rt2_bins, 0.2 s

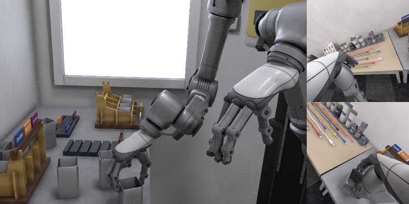R 493 -120 76, 0 0 -100, 99 -17 0, 52, tips 13 16 134, 25 83 135, 7 83 135, -11 43 66. L 445 200 322, 0 0 -100, -100 0 0, 104, tips 9 10 133, 25 -112 135, 6 -113 135, -11 -113 131. Base. Camera 852 540 560, -51 -80 -31, -85 53 4

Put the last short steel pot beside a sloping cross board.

0 128 128 144 128 128 128 165 128 128 128 128 128 128 128 128 128 128 129 126 128 128 128 128 128 128 0 128 128 128 128 128 128 128 128 128 128 128 128 128 128 128
